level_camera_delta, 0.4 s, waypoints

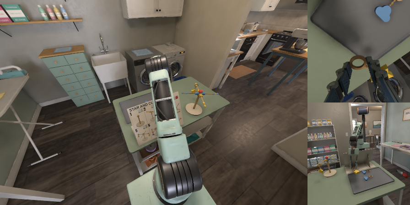R 39 592 809, 1 93 36, -100 -1 6, 35. Base. Head -27 44. Camera 1589, 0 70 72, 100 0 0

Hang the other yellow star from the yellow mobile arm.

R550380483510538519485 B500500500
